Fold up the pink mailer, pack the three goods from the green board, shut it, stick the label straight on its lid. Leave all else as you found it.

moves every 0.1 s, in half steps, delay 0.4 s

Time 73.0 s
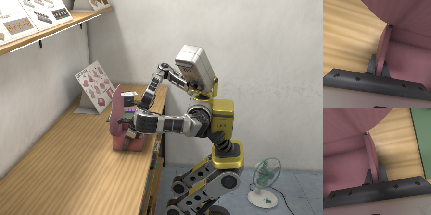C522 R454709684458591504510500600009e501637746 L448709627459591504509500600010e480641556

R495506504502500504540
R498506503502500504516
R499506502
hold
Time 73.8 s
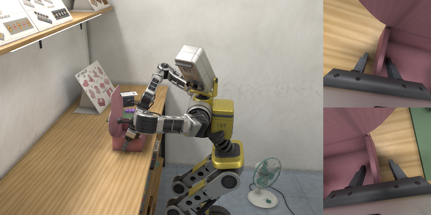C522 R453709684457590505509499600065e501637746 L447709627459591504510500600050e480641556

hold
R498498499 L500498500500500503500
hold
hold
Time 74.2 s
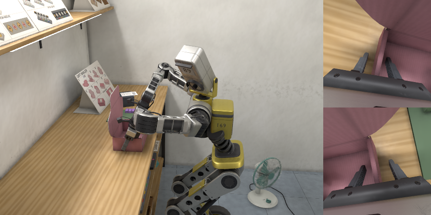C522 R453706685457590505509499600065e501636747 L447707627458591504510500600050e480640556

hold
R503450500 L500450500
R504402501e530454507 L501400498500502500500
R508386516501492496500e543452520 L504380491500512500500
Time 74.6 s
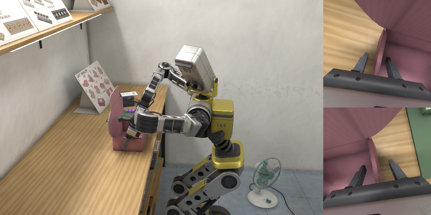C522 R453706685456590505509499600065e502636747 L447706627457590504509500600050e481640556

R511406538502482491500 L503396480500528500500
R517444573504466488500 L501428463502554501500
R522482600506454482500 L501456448500576503500
R519504614508444479500 L500472440500588503500e570552425
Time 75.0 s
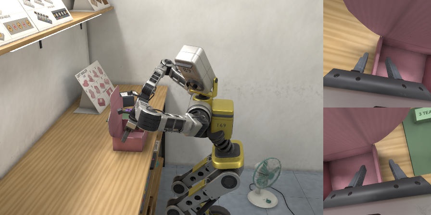C522 R454690686457590504507499600065e507629749 L448690626457590506513500599050e485634553

R506508618510438477500 L501474438500590503500e561548443
R480508613514432478500 L503472440500590503500
R454512603520428477500 L499474439500588503500
R428514588524426478500 L472472454500586503500
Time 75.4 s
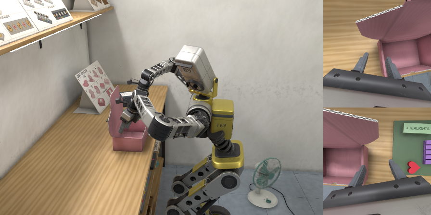C522 R458683705468595495476497597065e520634764 L448678616464589526558500581050e498642538

R410516575526426482500 L442472474500582503500
R401518565526428485500 L414474498499570502500
R400518560526432485500 L405478513499554502500e411460581
R407528553524438488500 L434486515499532502500
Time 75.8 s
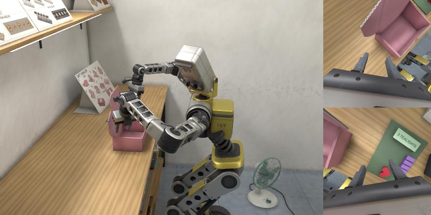C522 R452684725485599494436494577065e522639767 L448672605482588543592500538050e504648532

R417542547521444488500 L472496507499512502500
R445546529515464494500 L496500499
R474544508508484499500
R492528501
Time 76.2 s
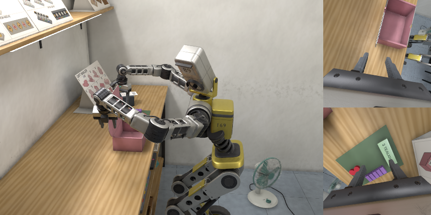C522 R429689740497600508405495530065e501642750 L430667605504588547600500491050e488641546

R498512499 L500500500500500500500
R498502499
hold
hold
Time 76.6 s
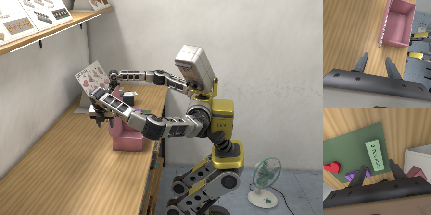C522 R422697744499599514401497514065e495647742 L430667605504588547600501490050e488641547

R500526500
R499552502
R500560503
R499548502
R498528499
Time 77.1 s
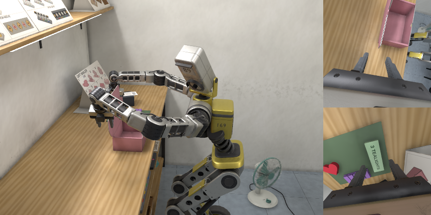C522 R422698744498599515401496514065e495647742 L429667605504588547600501490050e487641547

hold
R500500500
hold
hold
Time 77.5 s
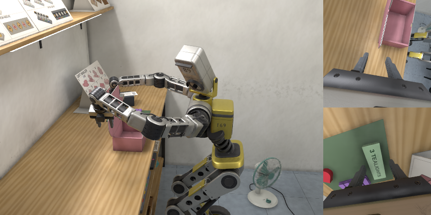C522 R422709744498599515401496514065e495653744 L429667605504588547600501490050e487641547

hold
hold
R500498500
hold
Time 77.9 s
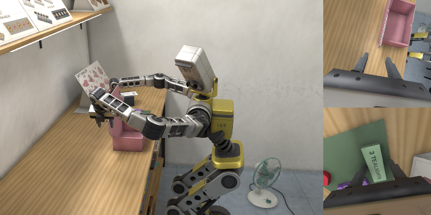C522 R422710744498599515401496514065e495653744 L429667605504588547600501490050e487641547

hold
hold
R500500500500500500473
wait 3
R500476500
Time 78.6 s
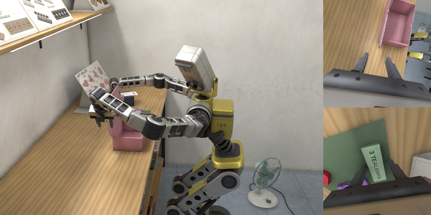C522 R422709744498599515401496514065e495652744 L429667605504588547600501490050e487641547

R503434500500500500497
R510402497500498500500
R523396493500492500500e518442509
R542418487501480498500e539446532
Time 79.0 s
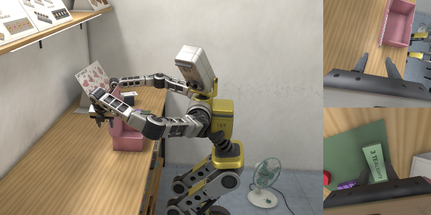C522 R422708744498599515401496514041e495652744 L429667605504588547600501490050e487641547

R566450480501468498500
R579478475501462498500
R594492468501454498500
R607500458501446498500
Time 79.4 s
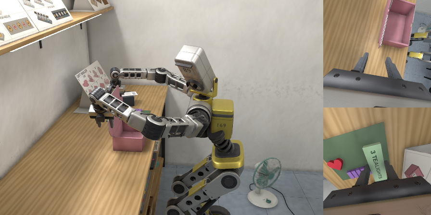C522 R427688742497599515400496507041e499641746 L429667605504588547600501490050e487641547

R606504442501442498500
R594504423501440498500
R563504400501442498500e507488500
R534504383501448498500 L500500500
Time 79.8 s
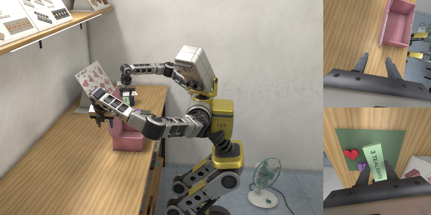C522 R443685737493599515402497479041e510638757 L429667605504588547600501490050e487641547

R508504373501454498500
R494502372501458498500
R485500374500462500500
R483500374500464500500e440484417
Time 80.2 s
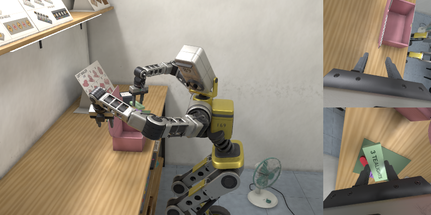C522 R460686720488598512419497441041e519637764 L430667605504588547600501490050e487641547

R485502374501464498500e445486411
R485502374501462498500e447494405
R485500374500462500500e452500404
R484500375500464500500e462502401
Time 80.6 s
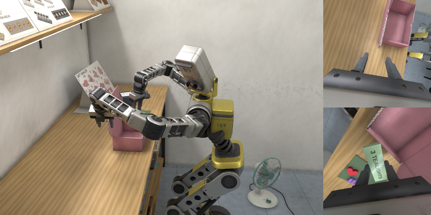C522 R458686689485598509443499418041e503633747 L429667605504588547600501490050e487641547

R485502381500464500500
R486504389500466500500
R489506409499472502500
R492508428499480502500
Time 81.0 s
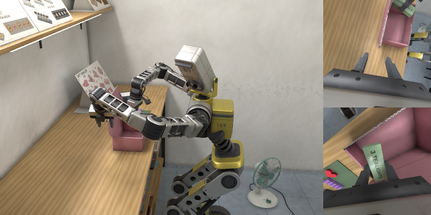C522 R455686663484598506468500405041e493632726 L430667605504588547600501490050e487641547

R495506456500488500500
R498502483500494500500
R498500499
hold
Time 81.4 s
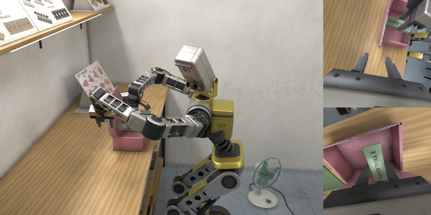C522 R453687644483598503487501401041e490634711 L429667605504588547600501490050e487641547

R500502500
R499532502
R496570502
R496592502
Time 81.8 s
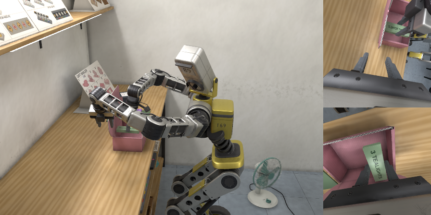C522 R453688640483598502491501400041e489635706 L429667605504588547600501490050e487641547

R497594500
R497576500
R500550500
R500524500
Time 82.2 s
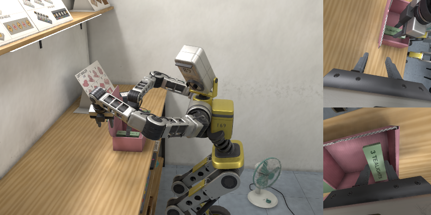C522 R452700640483598502491501400041e487641707 L429667605504588547600501490050e487641547

hold
R500512500
R500508500500500500507
R500506500500500500506
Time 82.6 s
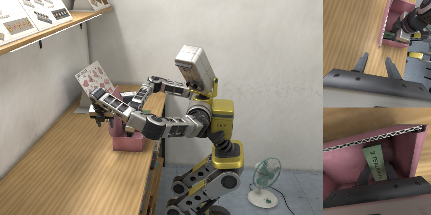C522 R452711641482598502491500400041e486646706 L430667605504588547600501490050e487641547

R500506500501500498511
hold
R500498500
R502456501
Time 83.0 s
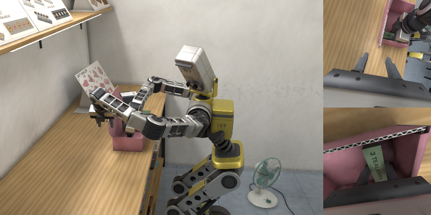C522 R452711640482598502491500400041e486647707 L430667605504588547600501490050e487641547

R503406500
R504376501
R507374508
R509408544e520450540
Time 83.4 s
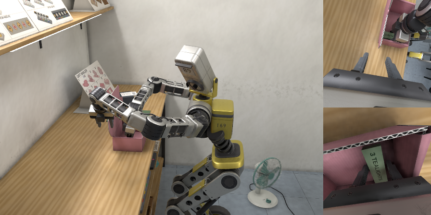C522 R452711641483598503491501400052e486647706 L429667605504588547600501490050e487641547

R512452590e520468586
R512484620
R515496626
R516500628500498500500
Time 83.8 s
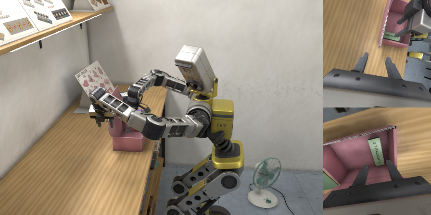C522 R453687642483598502491501400052e489636707 L430667605504588547600501490050e487641547

R516502628
R515502626
R515500626e564514598
R513500628e568516589
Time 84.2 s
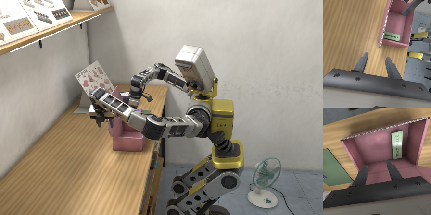C522 R456683666482598502491500400052e494633728 L429667605504588547600501490050e487641547

R513500628e572518580
R507504626501498498500
R500506626
R489510627
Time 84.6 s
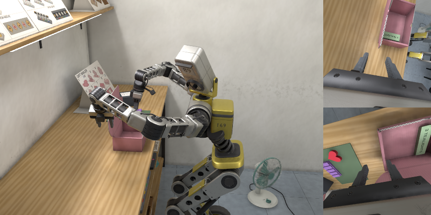C522 R459683697482598502492500400052e509637756 L430667605504588547600501490050e487641547

R480514626
R470516623
R464520621502498501500e524516515
R463532612
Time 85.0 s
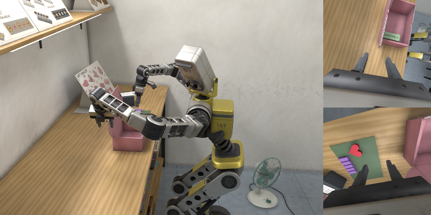C522 R460684721483598501493500400052e520641767 L430667605504588547600501490050e487641547

R464544601
R475550566
R488548526
R496532502
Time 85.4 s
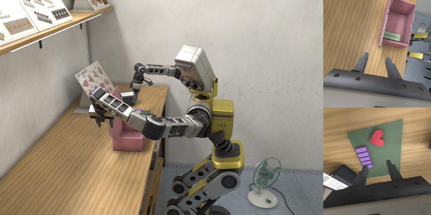C522 R453688747483598501493500400052e528647773 L429667605504588547600501490050e487641547

R500514497500500500500
hold
hold
R500526500500500500520
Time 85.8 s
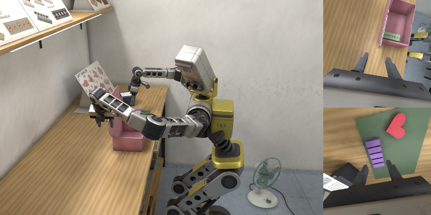C522 R449698758483598502494501400052e529651774 L430667605504588547600501490050e487641547

R500550500
R499560502
R499548502
R500528500
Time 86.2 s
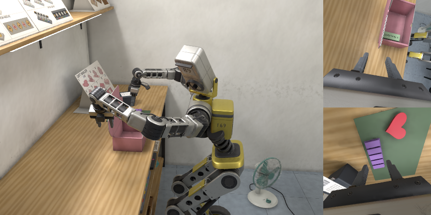C522 R449699758482598502494500400052e529652774 L430667605504588547600501490050e487641547

R500510500
hold
hold
R500500500500500500472
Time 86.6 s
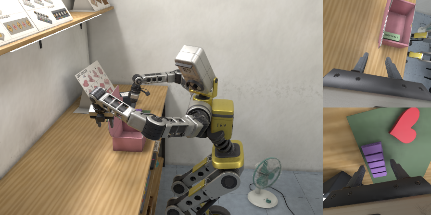C522 R449710758483598501494500400072e529656774 L429667605504588547600501490050e487641547

hold
hold
hold
R500476500
R501434498500500500496
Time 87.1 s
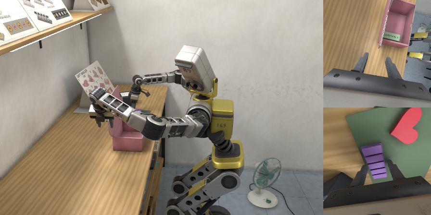C522 R449710758483598502494500400047e529656774 L430667605504588547600501490050e487641547

R504400491e501464496
R510394480e496456492
R518416456
R529448419
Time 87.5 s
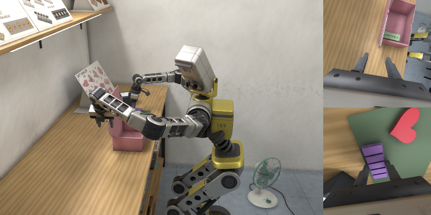C522 R449707758483598502494500400047e529655774 L429667605504588547600501490050e487641547

R534474393500502500500
R537492382
R531500380
R523502377e457476470
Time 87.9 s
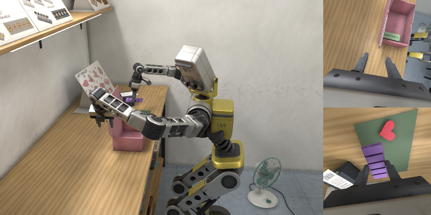C522 R453687748482598502493500400047e529647773 L429667605504588547600501490050e487641547

R511502376498502499500
R503502374
R494502375
R489502376
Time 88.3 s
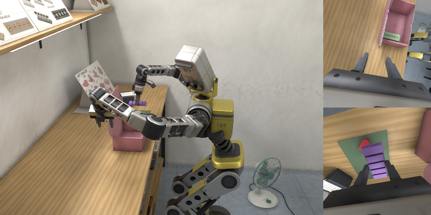C522 R459686723482598502492501400047e523643769 L430667605504588547600501490050e487641547

R486500376e431476415
R484500375e437476407
R485502388500502500500
R487510408
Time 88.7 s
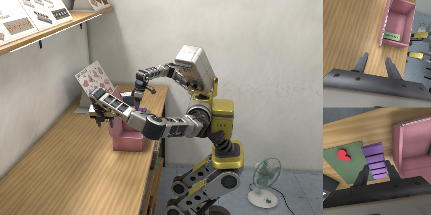C522 R459686700483598502491501400047e511640760 L429667605504588547600501490050e487641547

R491510438
R496506472
hold
hold
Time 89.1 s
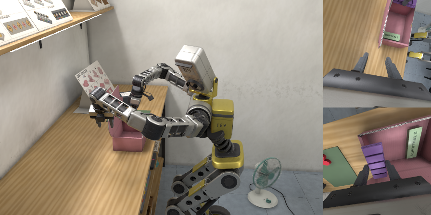C522 R456687675483599503490501400047e498635741 L429667605504588547600501490050e487641547

hold
hold
R499538502
R496578502
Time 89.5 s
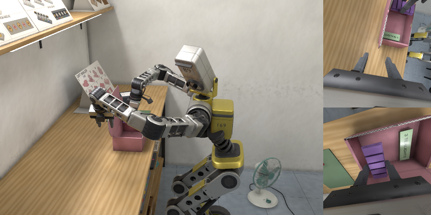C522 R455688669483598502490501400047e494636734 L429667605504588547600501490050e487641547

R496598502
R497592500
R498570499499500502500
R500546500
R500520500
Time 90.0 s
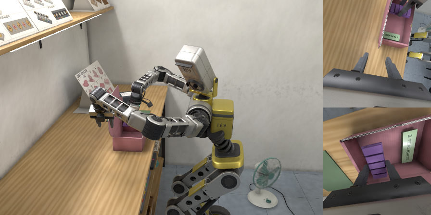C522 R455696670483599503490501400047e493640734 L430667605504588547600501490050e487641547

R499506502
hold
hold
R500506500501500498511
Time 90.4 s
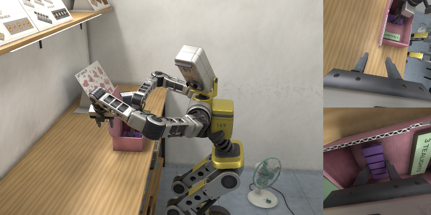C522 R455711670482598502491500400048e491647735 L429667605504588547600501490050e487641547

hold
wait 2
R502468501e506478502
R503414500e513452502
R505376504499502502500e520438503
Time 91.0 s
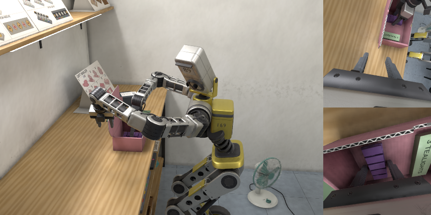C522 R455712670483598503491501400058e491648734 L429667605504588547600501490050e487641547

R507368510500506500500
R510396543497522498500
R515444589495548496500
R520484626494566495500
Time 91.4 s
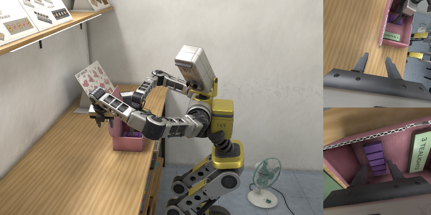C522 R455704670483598502490501400058e492643734 L429667605504588547600501490050e487641547

R522498637495572494500e562504590
R522502637495574494500e569508585
R520504636495574494500e572514577
R520510633492578494500e572522570
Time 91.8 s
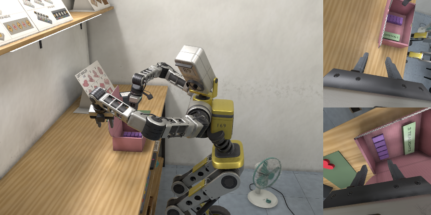C522 R457683679484599503473499404058e499634741 L430667605504588547600501490050e487641547

R519516630491586496500e571526562
R516532618490590497500e566530552
R514552601490588497500
R510564570492568497500
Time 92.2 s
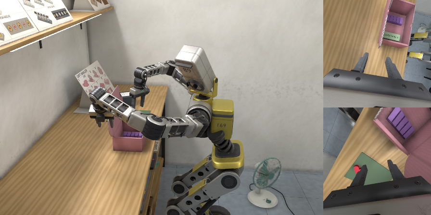C522 R462683708490599505427497431058e513636760 L430667605504588547600501490050e487641547

R503562532497534498500
R498544506500508500500
R498520499
hold
